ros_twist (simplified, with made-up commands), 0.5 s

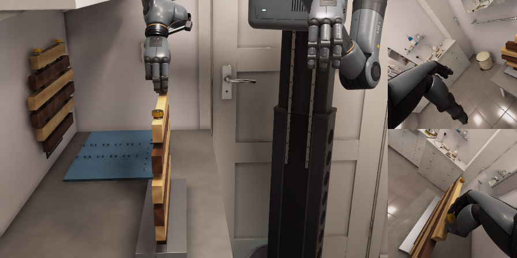R 508 -205 352, 0 0 -100, 86 52 0, 21, tips 17 28 124, 25 67 125, 6 63 124, -13 40 66. L 510 216 464, 0 0 -100, -94 -33 0, 96, tips 17 13 122, 29 -106 123, 6 -107 125, -18 -107 121. Camera 1424 490 627, -79 -51 -33, -54 84 -2

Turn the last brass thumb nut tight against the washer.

right_twist: {linear: {x: -0.001, y: 0.001, z: -0.001}, angular: {x: -0.01, y: 0.00, z: -0.52}}
right_gripper: {position: 0.004}
right_thumb: {thumb_x: 0.000, thumb_y: 0.006, thumb_z: -0.002}
right_index: {index_x: 0.000, index_y: -0.008, index_z: -0.001}
right_middle: {middle_x: 0.000, middle_y: -0.002, middle_z: -0.003}
right_ring: {ring_x: 0.001, ring_y: 0.000, ring_z: -0.006}
left_twist: {linear: {x: 0.000, y: 0.000, z: 0.000}, angular: {x: 0.00, y: 0.00, z: 0.00}}
left_gripper: {position: 0.096}
left_thumb: {thumb_x: 0.000, thumb_y: 0.000, thumb_z: 0.000}
left_index: {index_x: 0.000, index_y: 0.000, index_z: 0.000}
left_middle: {middle_x: 0.000, middle_y: 0.000, middle_z: 0.000}
left_ring: {ring_x: 0.000, ring_y: 0.000, ring_z: 0.000}
